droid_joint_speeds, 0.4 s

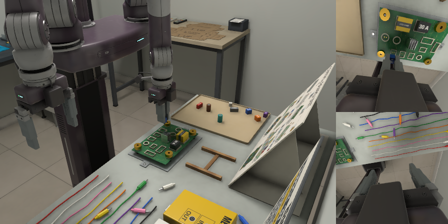R joints 45 13 33 105 0 29 -45, 299 -428 243, 0 1 -100, 0 -100 -1, 94. L joints -40 46 28 104 -3 2 43, 306 -20 76, 0 0 -100, -1 -100 0, 14. Torso joints 825. Base. Camera 833 -740 606, -50 71 -50, 82 57 -2

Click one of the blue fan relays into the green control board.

[0.00, 0.00, 0.00, 0.00, 0.00, 0.00, -0.01, 0.00, -0.03, 0.14, 0.04, -0.15, 0.09, -0.03, -0.07, 1.00, 0.000, 0.000, 0.000, 0.000]
